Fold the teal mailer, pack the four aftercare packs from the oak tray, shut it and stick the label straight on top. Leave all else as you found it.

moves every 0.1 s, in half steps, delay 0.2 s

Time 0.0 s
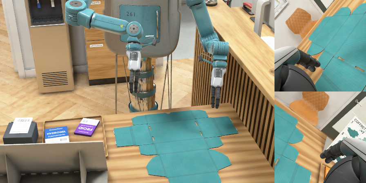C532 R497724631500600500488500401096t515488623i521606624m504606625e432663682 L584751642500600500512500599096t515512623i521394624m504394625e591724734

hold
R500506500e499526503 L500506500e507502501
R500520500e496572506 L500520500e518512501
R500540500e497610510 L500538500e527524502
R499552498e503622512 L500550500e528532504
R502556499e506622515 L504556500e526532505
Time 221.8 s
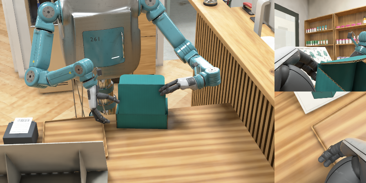C532 R466751620581559502455564438080t515499625i521594626m504595626e380735667 L528737634417554509541551575050t516486624i521421626m504421626e558727713

R487496564
R516496565
R531498554502498499500e523512508 Lt499500500
R532500530e524506497
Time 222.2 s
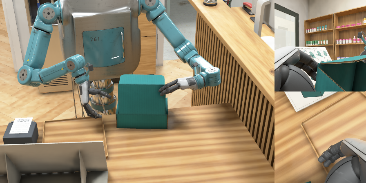C532 R462750631581559502456564437080t515499625i521594626m504595626e375737673 L528737634417554509541551575050t516486624i521421626m504421626e558727713

R527500508e525502492
R522500500e524502495 L498500501
R517500500e518502497 L496502502i500501499
R510504504 L497504508491500499500
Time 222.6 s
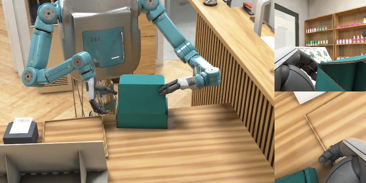C532 R468750635581558503456565437080t515499625i521594626m504595626e379738672 L528737634417554509542551575050t515486624i521421626m504421626e558727713

R503510507 L497508514483500500500
R500512511 L499508518481500501500
R499512509 L500510515481500501500t501500500
R499512509 L502510514478500500500
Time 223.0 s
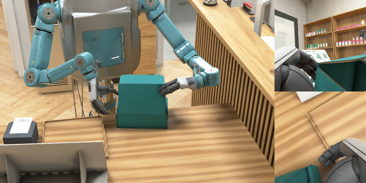C532 R470751636581558504456565437080t515499625i521594626m504595626e380739673 L527738636416555504541558570050t515486624i521421625m504421626e557729716

R499514509 L500512515478502500500
R501514508 L500512515478502500500e497508514
R500514506 L500512515481500501500i499502501e497506514
Lt499500500
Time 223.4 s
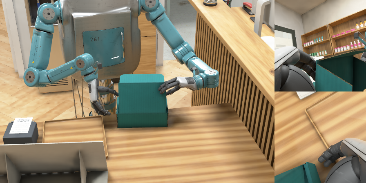C532 R470754638581558504456565437080t515499625i521594626m504595626e379740675 L528740639416554495541569560051t516486624i521420625m504421626e555732719

Li500503501
L500502500
hold
R498500501 L502500499i500503499
R489498500 L507498491513500501500
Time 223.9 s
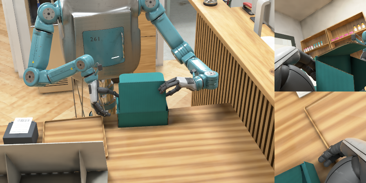C532 R469755638581558504456565437080t515499625i521594626m504595626e379740676 L528741640416554493541572557051t515486624i521420626m504421626e555732720

R478496498 L512496482527500502500
R471496497 L516494476531500502500
R471498497 L523496476529500503500t500502500i501498500m500497500
R482498499 L547502483t500504500i500495500m500496500
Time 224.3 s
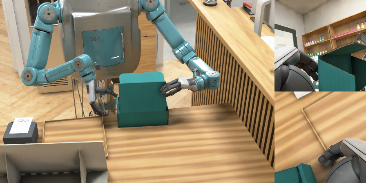C532 R465755638581558503456564437080t515499625i521594626m504595626e375739676 L530740637415553501540563567049t515486624i521423625m504421626e557729716

L569510494501496497500i500495500
L567514522487490494500i500496500
L552518552477484492500
L525518576472482490500
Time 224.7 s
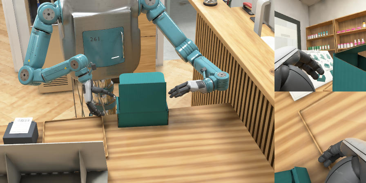C532 R463754638581558504456565437080t515499625i521594626m504595626e373739677 L542742637415553500538560570057t515489624i521418625m504417626e560725713

L503516587472482490500
L489516591473482492500
L480518588471482492500e468526623
L463522578471484492500
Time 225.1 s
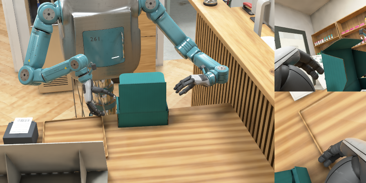C532 R463754638581558504456565437080t515499625i521594626m504595626e373739677 L545746653421557477534571562058t515490624i521417625m504417626e559732738

L448524569473484492500
L436524560473482492500
L432524556475484493500
L430526552483490496500
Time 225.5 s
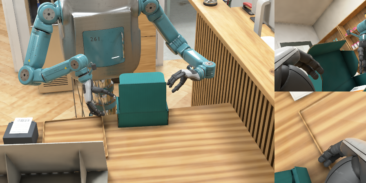C532 R463754638581558504456565437080t515499625i521594626m504595626e373739677 L535750668430555455531581550058t515490624i521417625m504417626e545737760

L427526545
L424524526
L419522509
L416520495
